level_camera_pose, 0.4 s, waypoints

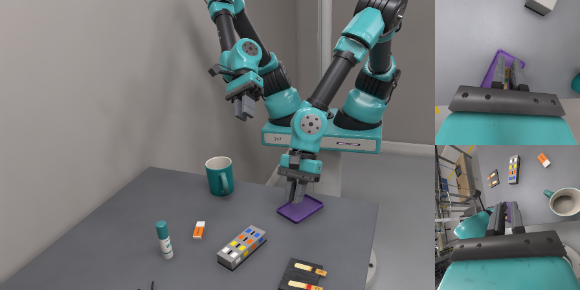R 31 335 881, -11 61 -78, -77 45 46, 15. L 132 529 754, -29 88 -37, -82 -3 56, 12. Camera 587, -5 43 90, 99 12 0
R508584470489561422423545546015 L533632439471588463418497556012

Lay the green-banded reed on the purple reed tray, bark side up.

L533634439470587460420500560010
